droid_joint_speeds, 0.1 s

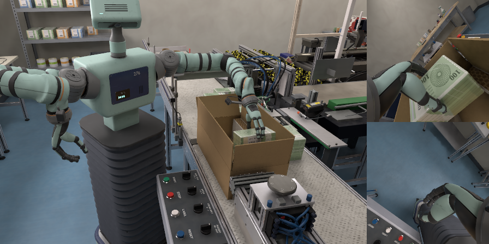R joints 63 112 -51 129 -98 98 -48, 339 -345 335, 37 53 -76, -44 -63 -65, 24, tips 12 21 104, 18 58 105, 3 58 105. L joints 54 78 -54 108 77 -42 34, 540 264 254, 24 -8 -97, -84 48 -25, 77, tips 13 9 103, 18 -81 105, 4 -81 106. Torso joints 318. Base. Camera 1029 -573 780, -65 61 -46, 68 73 0

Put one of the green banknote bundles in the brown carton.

[0.00, 0.01, 0.00, 0.00, 0.00, 0.00, 0.00, 0.70, 0.000, 0.000, 0.000, 0.000, 0.000, 0.000, 0.000, 0.000, 0.000, -0.06, -0.08, -0.01, -0.04, -0.13, 0.04, 0.03, 0.23, 0.000, 0.000, 0.000, 0.000, 0.000, 0.000, 0.000, 0.000, 0.000, 0.000, 0.000, 0.000, 0.00]
